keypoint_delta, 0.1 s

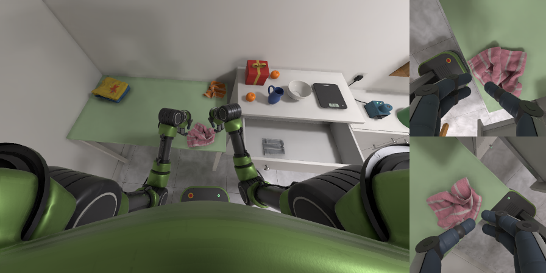R 61 709 401, -1 100 0, 65 0 -76, 9, tips 0 -12 142, 12 14 144, -12 13 144. L -107 710 384, 0 100 0, 53 0 85, 19, tips 0 19 145, 12 -18 146, -12 -17 146. Base. Head 0 64. Camera 1683, 0 90 43, 100 0 0

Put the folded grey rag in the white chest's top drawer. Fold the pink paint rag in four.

R497534496498499504502499496t500493503i500504502m500505502 L505535501502499505498499495t500503501i500497501m500497501 B500500500
